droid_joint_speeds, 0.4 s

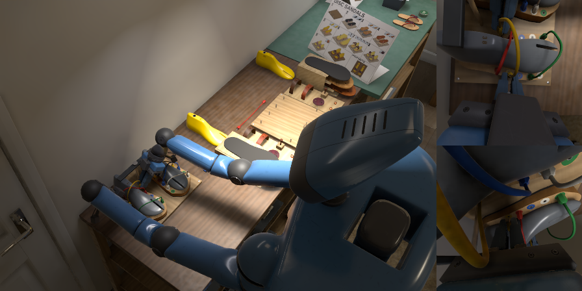R joints -10 56 47 31 -87 -63, 740 24 895, 14 55 -82, -97 25 0, 11. L joints 2 60 40 28 -104 -92, 718 140 895, -6 -46 -89, -99 11 1, 11. Torso joints 554. Base. Camera -119 680 2285, 40 -54 -75, -80 -60 0

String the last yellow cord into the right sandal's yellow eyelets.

[-0.01, 0.02, -0.05, 0.00, 0.03, -0.01, 1.00, 0.00, 0.00, -0.02, 0.00, 0.02, 0.00, 1.00, 0.000, 0.000, 0.000, 0.000]
